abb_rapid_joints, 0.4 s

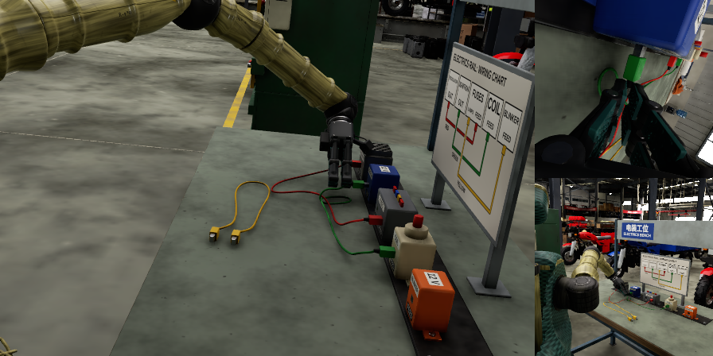R joints 104 -12 -23 52 -17 -93 45, 857 -352 45, -57 -63 -53, -39 -36 85, 7. Torso joints 586. Camera -160 -1254 477, 63 71 -32, 77 -64 9
MoveAbsJ [104.0,-11.5,-23.3,52.4,-17.1,-93.3,45.5], vmax, fine, tool0;
g_MoveTo 6.6;
Set_torso [585.6];

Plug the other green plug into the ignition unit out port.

MoveAbsJ [100.6,-11.2,-25.1,47.4,-19.4,-98.1,44.2], vmax, fine, tool0;
g_MoveTo 0.0;
